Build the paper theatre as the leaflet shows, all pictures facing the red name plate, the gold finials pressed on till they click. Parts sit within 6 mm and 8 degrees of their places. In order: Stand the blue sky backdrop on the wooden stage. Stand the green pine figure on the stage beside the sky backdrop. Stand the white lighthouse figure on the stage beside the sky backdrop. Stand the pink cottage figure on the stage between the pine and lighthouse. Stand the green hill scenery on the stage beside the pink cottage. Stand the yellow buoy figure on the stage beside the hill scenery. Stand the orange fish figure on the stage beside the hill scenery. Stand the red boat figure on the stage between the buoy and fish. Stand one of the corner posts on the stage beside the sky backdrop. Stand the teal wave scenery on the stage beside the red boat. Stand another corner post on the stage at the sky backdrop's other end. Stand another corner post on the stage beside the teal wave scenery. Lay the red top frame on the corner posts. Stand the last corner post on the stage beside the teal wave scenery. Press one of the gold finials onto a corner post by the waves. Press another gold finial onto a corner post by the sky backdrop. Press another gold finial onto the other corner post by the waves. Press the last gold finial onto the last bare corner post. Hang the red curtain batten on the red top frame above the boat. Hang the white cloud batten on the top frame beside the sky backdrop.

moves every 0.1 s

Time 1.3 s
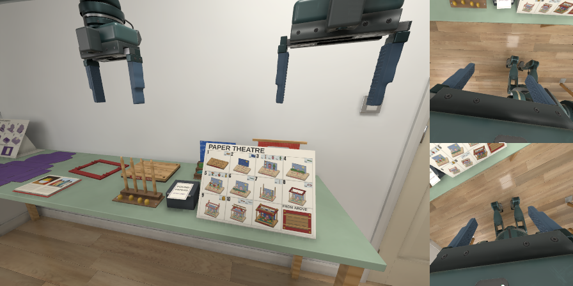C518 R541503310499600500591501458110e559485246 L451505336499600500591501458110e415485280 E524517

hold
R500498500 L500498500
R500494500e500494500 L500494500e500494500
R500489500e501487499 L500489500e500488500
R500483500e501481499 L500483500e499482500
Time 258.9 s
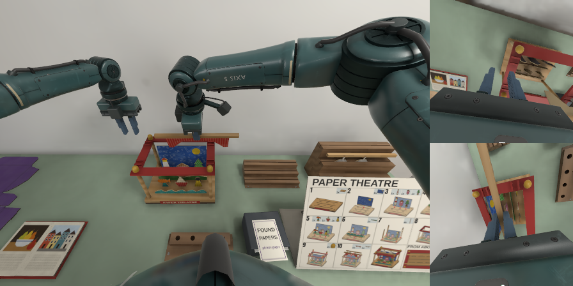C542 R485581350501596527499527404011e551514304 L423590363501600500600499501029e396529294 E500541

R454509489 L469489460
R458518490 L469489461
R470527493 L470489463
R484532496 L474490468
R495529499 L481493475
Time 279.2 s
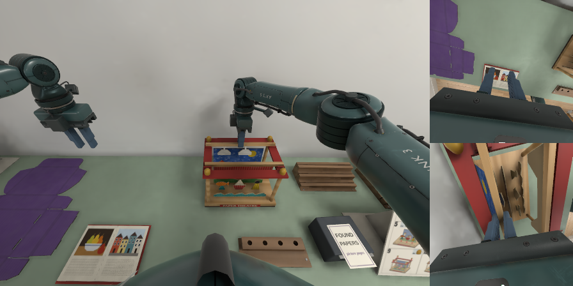C542 R527605365500599485498485401011e559539308 L404583339501600499600499501029e376528271 E500541

R500501498510500500500
R500501499511500500500
R500501499510500501500
R501501499
hold
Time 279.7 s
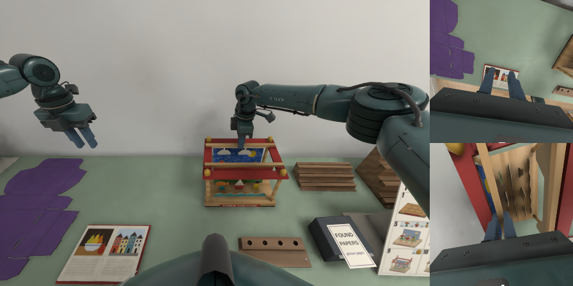C542 R527605365499600500498500400011e571534306 L404583339501600499600499501029e376528271 E500541

R500501500
R499501500500500500500
hold
hold
R500501500500500500511
hold
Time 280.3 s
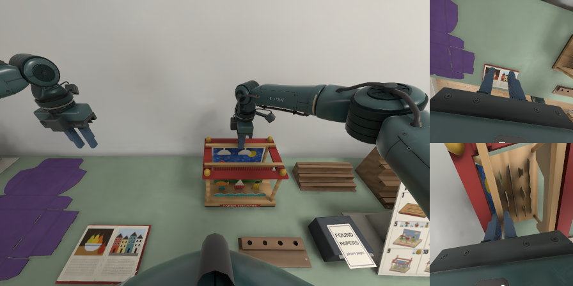C542 R527606365500600500498500400015e571535306 L404583339501600499600499501029e376528271 E500541

hold
hold
R500498500
R500488500
R502476498
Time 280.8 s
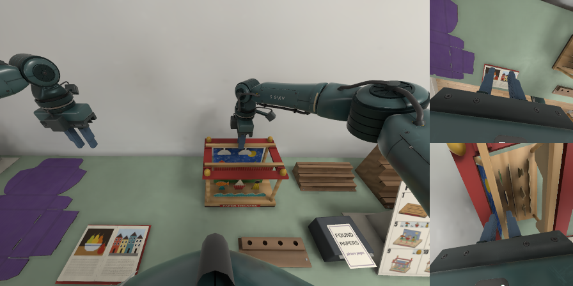C542 R527603365500600500498500400022e571534306 L404583339501600499600499501029e376528271 E500541

R511470487
R522471476e536474488
R531478466
R535485461
R536489458
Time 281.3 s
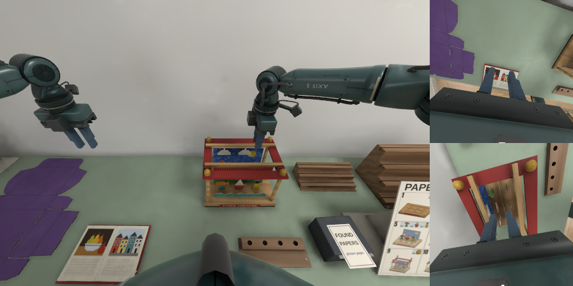C542 R540591350500600501498501400022e590523299 L404583339501600499600499501029e376528271 E500541

R536489458
R537489457
R537489457
R537489458
R537489459e537499459
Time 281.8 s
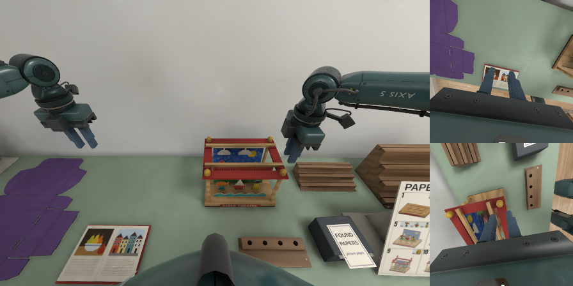C542 R558585328500600501498501400022e613520281 L404583339501600499600499501029e376528271 E500541

R535490460e533501458
R531491464
R525493472
R518495481
R509498490
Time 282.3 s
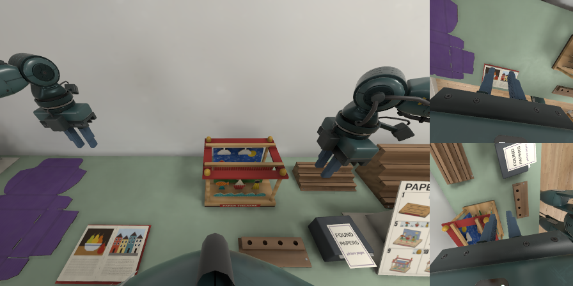C542 R571581313500600501498501400022e625522262 L404582339501600499600499501029e376528271 E500541

hold
R500500499
hold
hold
hold
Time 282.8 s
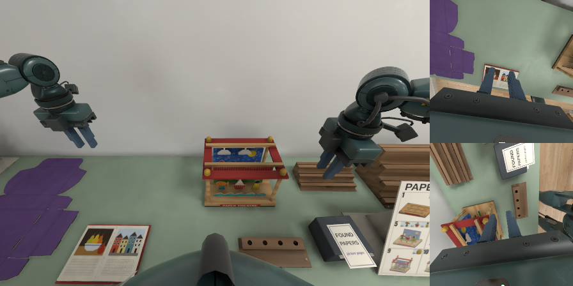C542 R571581313500600500498500400022e626523262 L404583339501600499600499501029e376528271 E500541

hold
hold
hold
hold
hold
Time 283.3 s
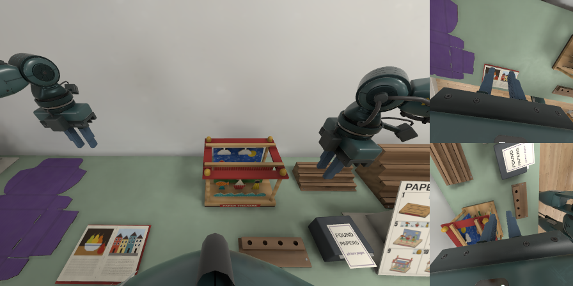C542 R571581313500600500498500400022e626523262 L404583339501600499600499501029e376528271 E500541

done
